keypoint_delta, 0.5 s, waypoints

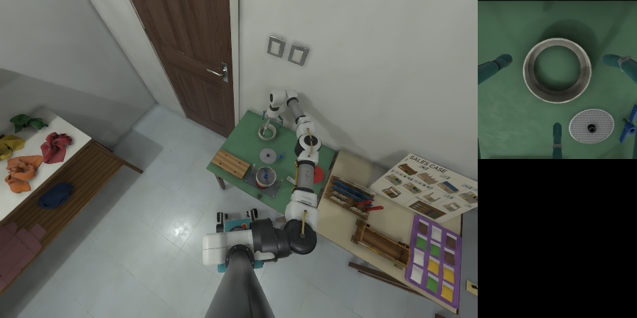R 216 984 677, 0 100 0, 49 0 -87, 147, tips 0 -81 200, 69 40 199, -69 40 199. Base. Camera 1078, 0 92 39, 100 0 0

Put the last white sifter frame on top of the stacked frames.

R500566500499499505503500497t500500500i500500500m500500500 B500500500
